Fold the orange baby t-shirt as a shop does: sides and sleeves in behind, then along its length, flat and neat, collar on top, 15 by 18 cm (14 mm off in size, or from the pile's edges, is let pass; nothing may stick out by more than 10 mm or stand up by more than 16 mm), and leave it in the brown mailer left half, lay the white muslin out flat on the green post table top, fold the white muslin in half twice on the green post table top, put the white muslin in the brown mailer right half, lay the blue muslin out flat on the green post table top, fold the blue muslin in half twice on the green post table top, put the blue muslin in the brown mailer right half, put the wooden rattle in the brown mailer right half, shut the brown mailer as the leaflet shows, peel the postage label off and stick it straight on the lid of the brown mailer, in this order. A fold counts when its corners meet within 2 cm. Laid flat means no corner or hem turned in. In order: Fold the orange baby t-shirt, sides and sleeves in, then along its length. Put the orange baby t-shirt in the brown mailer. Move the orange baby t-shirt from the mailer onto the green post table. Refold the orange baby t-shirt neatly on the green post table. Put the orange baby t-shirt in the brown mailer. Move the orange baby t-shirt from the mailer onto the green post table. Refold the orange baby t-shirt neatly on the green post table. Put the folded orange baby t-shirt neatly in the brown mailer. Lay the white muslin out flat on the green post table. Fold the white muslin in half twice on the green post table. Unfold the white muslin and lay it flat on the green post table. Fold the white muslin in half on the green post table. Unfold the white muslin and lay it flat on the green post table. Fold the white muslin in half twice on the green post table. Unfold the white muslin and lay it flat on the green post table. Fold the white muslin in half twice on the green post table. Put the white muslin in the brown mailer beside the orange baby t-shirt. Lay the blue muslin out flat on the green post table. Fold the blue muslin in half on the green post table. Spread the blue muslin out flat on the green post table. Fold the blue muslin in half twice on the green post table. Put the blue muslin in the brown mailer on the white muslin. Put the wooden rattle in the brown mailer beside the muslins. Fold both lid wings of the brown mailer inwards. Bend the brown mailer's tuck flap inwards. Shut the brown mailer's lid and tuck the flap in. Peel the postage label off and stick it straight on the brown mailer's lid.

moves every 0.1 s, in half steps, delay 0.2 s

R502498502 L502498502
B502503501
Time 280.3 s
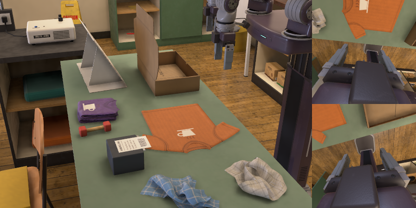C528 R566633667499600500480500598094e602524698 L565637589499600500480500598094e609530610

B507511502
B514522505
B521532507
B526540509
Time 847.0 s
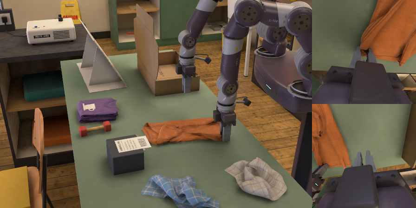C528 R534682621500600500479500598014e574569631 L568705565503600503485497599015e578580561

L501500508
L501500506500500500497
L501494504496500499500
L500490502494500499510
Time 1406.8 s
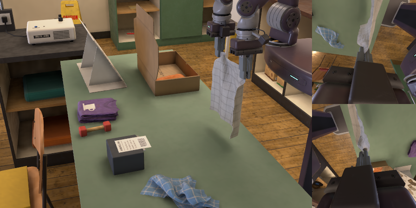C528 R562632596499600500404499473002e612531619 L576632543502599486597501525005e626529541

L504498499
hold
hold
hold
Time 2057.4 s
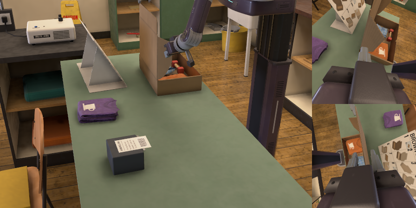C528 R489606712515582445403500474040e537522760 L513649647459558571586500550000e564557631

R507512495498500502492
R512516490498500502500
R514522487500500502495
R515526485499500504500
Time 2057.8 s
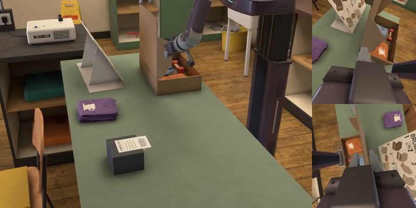C528 R490608710514582444403499474032e538523759 L513649647459558571586500550000e564557631

R515528483499500504494
R511528484
R509528482500500502494
R507526482
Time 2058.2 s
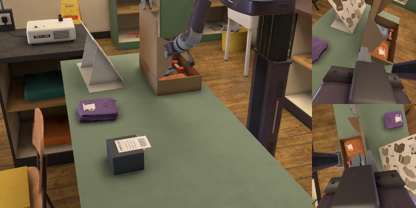C528 R493615706512582444403497474021e537525756 L513649647459558571586500550000e564557631

R505524485498500500497
R506518489
R505512493
R504506497
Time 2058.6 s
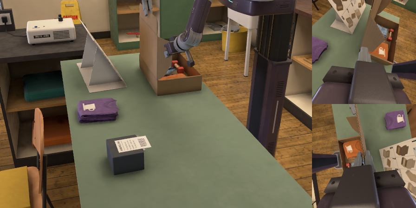C528 R494620702512582444403497474012e536528754 L513649647459558571586500550000e564557631

hold
hold
R503498504500500500496
hold
hold
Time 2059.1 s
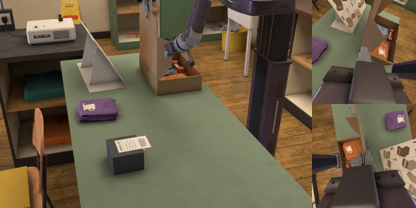C528 R494621701512582444403496474012e536529753 L513649647459558571586500550000e564557631

hold
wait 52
R503498504500500502500
R503498504499500506500
R505498503496500511500
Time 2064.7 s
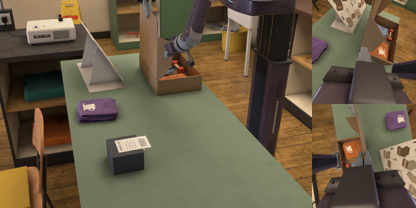C528 R494621701512582444404496474007e536529753 L513649647459558571586500550000e564557631

R509500504494500520500
R511500506493502526500
R513500506493502528500
R513502506491500530500
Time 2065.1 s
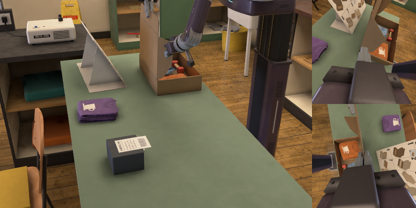C528 R495621701501580440405482474008e539525754 L513649647459558571586500550000e564557631

R511504506492500532500
R511506506492500532500
R513508504492500532500
R511508504492500534500
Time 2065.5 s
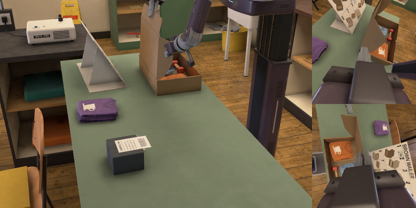C528 R498622702483574436412459476009e544522755 L513649647459558571586500550000e564558631

R509510502490500534495
R509512502490500534495
R506512501490500534500
R507510503490500534500
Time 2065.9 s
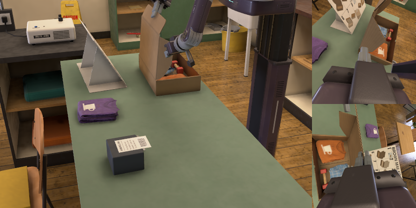C528 R501623703465564431425437480007e549525756 L513649647459558571586500550000e564558631

R506512501490500534500
R506512501490500534500
R506512501490500534500
R504512499490498532500
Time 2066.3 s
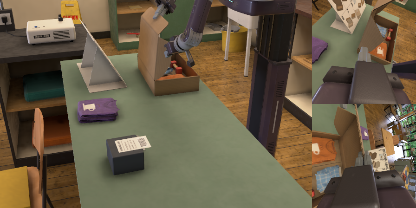C528 R502625703450548428444419485007e551532755 L513649647459558571586500550000e564558631

R504512499490498532500
R504512499490500534500
R504512499490500534500
R504512501490498532500
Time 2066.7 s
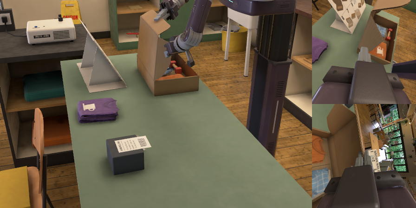C528 R503628704440529425466406490007e550544753 L513649647459558571586500550000e564558631

R504512501490498532500
R504512501490498532500
R502512500490498532500
R502512500490500532500
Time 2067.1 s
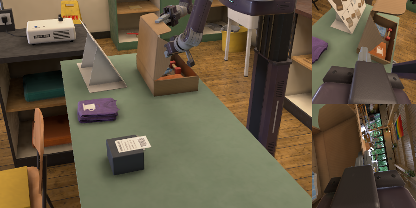C528 R504631704436508424491400497007e548558752 L513649647459558571586500550000e564558631

R502512500490500532500
R500512500490500532500
R500512500490498532500
R500512500492498532500
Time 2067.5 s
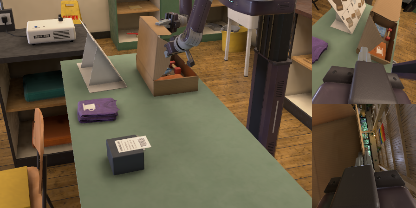C528 R503633704436487424516401504006e547573752 L513649647459558571586500550000e564558631

R500510500491500530500
R500508500493500526500
R500506500494500520500
R500504502497500515500
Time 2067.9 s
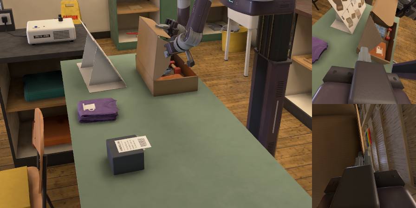C528 R503636703442468425538408510007e547587753 L513649647459558571586500550000e564557631

R502502502498500509500
hold
hold
R502496500501500494500
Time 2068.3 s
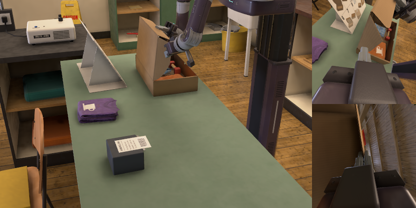C528 R503636703444462426544411512006e547591753 L513649647459558571586500550000e564557631

R502494500504500487500
R504490501505500483500
R506488501506500478500
R504488501507500474500
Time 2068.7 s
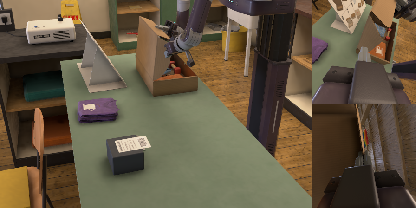C528 R503636703441470425536407509006e547586752 L513649647459558571586500550000e564558631

R504486501507498472500
R504486501507498470500
R502486502509500472500
R502486502509500472500
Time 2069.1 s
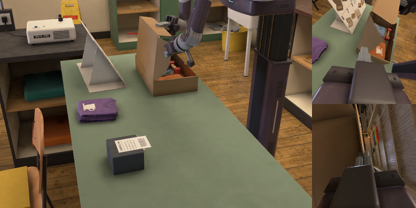C528 R503633703437488424514401504006e547572752 L513649647459558571587500550000e564558631

R502486502507500472503
R500486502507500472500
R500486502509500472505
R500486502509500470500
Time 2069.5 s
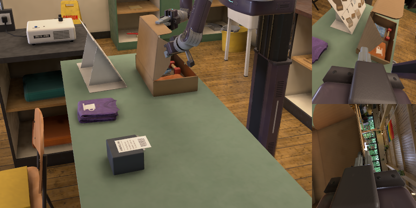C528 R504631703436508424491400498009e549558752 L513649647459558571587500550000e564558631

R498488500507500470508
R498488500507498472500
R498488502507498474508
R498488502508500476500
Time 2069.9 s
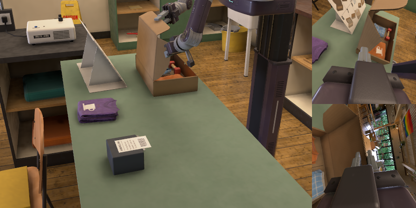C528 R503628703440526424469405492022e550546753 L513649647459558571587500550000e564558631

R499490504506500478500
R506488511503500485500
R514484522502500491503
R522478532503500493500
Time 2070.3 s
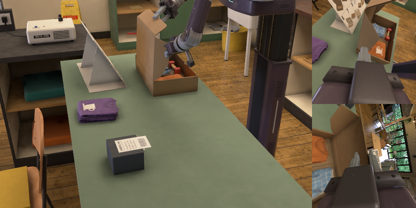C528 R503626704445539426454412488030e551537755 L513649647459558571586500550000e564558631

R526472540501500494500
R526468550500500492500
R523464557502498489497
R517466560502498489500
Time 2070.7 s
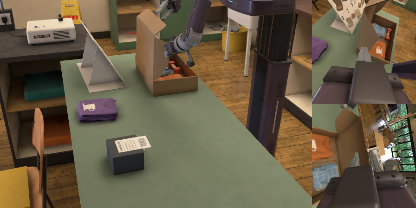C528 R508621713447543427449415487033e555529761 L513649647459558571587500550000e564558631

R511474559502500489500
R502486553499506484500
R497498547496514476497
R496504542493516475500
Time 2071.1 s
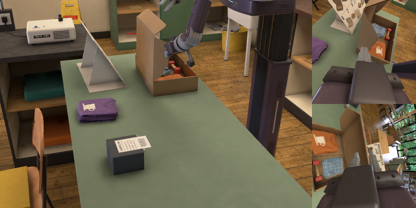C528 R511615725451549428440421487030e558521771 L513649647459558571586500550000e564558631

R495506540493518475500
R495506538493518473500
R495508536493516473497 L502498502
R495510536493516475500
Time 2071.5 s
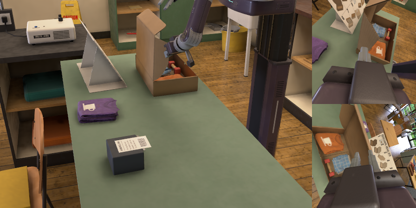C528 R509617734452555432425434500027e557519775 L513649647459558571586500550000e564558631

R496512533493518475500
R496512531493518473500
R494512532495518472497
R494514532495518474500
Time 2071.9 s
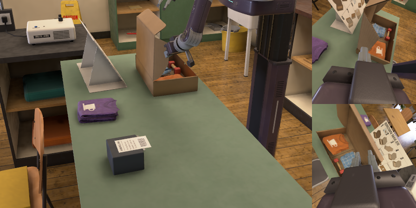C528 R508619741456561434414452514024e554518779 L513649647459558571586500550000e564558631

R496514531493516475500
R496514531493516475500
R494516532495518474496
R494518532495518474500
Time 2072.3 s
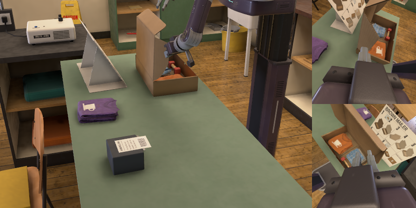C528 R506623748460566436408471527021e550519783 L513649647459558571586500550000e564558631

R494518534493516475500
R493520536493516473500
R491520538493516475496
R487522541493504485500
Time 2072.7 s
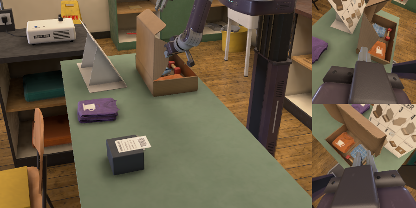C528 R505627755466571438409492540017e546521788 L513649647459558571586500550000e564558631

R484526544493492495496
R475534550492484500500
R469540551492480501500
R466542545493480503500
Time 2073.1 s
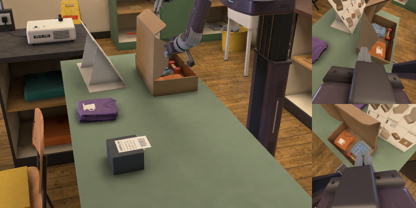C528 R500634765474569432407501537009e539529797 L513649647459558571586500550000e564558631

R461540532493482505500
R459536512491480504500
R460530493491476504491
R460524481491476504500
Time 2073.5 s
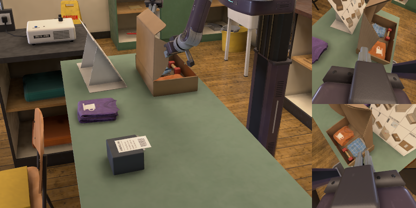C528 R492643772485564424402501521009e532546804 L513649647459558571586500550000e564558631

R459518477490478502500
R466514480492482501500
R475510484494486503500
R488502490
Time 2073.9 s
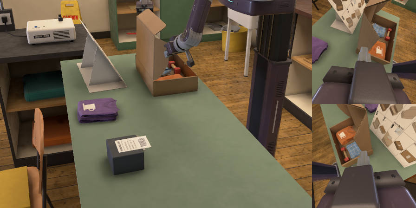C528 R483648768498558419400501503000e526561802 L513649647459558571586500550000e564557631

hold
hold
hold
hold
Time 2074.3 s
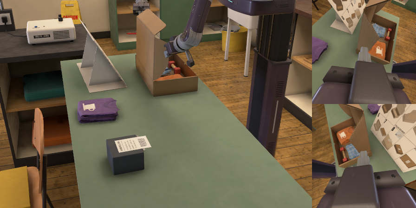C528 R481649767500557418400500500000e525564801 L513649647459558571586500550000e564557631

hold
R502498498
hold
hold
hold
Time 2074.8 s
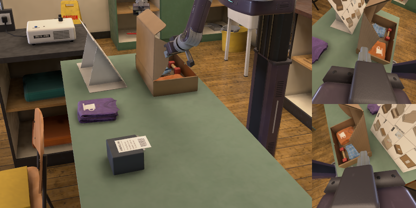C528 R481649767500557418400500500000e525564801 L513649647459558571586500550000e564558631

R501498494 L499498504
R500498488 L496498509
R501496484 L490496514
R502496479 L489496518
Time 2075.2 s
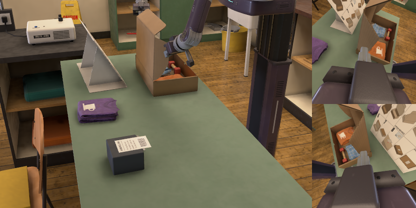C528 R481649765500557418400500500000e525564800 L512649648459558571587500550000e563557632

R501496475 L488496521
R501496473 L488496523
R503496473 L490496524
R507498472 L493496526
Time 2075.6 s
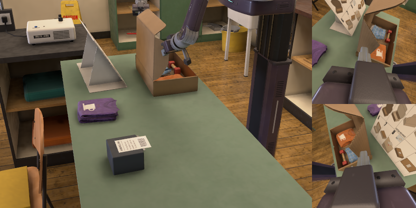C528 R480648760500557418400500500000e524562797 L509648653459558571586500550000e561557635

R509498472 L495498527
R511498473 L497500529
R512498477 L499500527
R512500479 L501500524
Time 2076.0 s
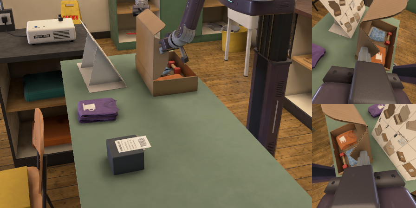C528 R482648754500558418400500500000e524560793 L507648658459558571586500550000e559555638

R511500484500498500500 L502500520
R510500488 L503498516
R511500494 L506500511
R512500500 L509502506
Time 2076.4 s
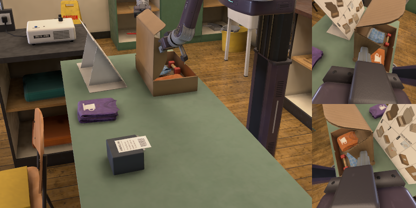C528 R484649750500558418400500500000e524559791 L507648663459558571586500550000e558554640

R517502503 L513502506
R521504504 L519504505
R523506504 L522506506
R523506506 L524506508
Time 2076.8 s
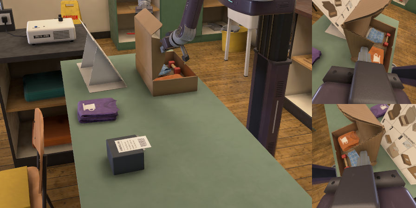C528 R487649750500557418400500500000e524558792 L510650664459558571586500550000e558554640

R523508506 L523508506
R523510506 L522510506
R522510506 L522510506
R521510504 L522510506
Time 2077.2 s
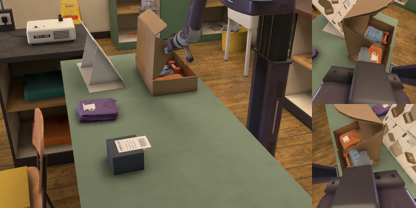C528 R491651752500557418400500500000e525558793 L515652665459557571586500550000e559555639

R523512504 L522510508
R522512506 L522510506
R522512506 L522512506
R521512504 L520514506
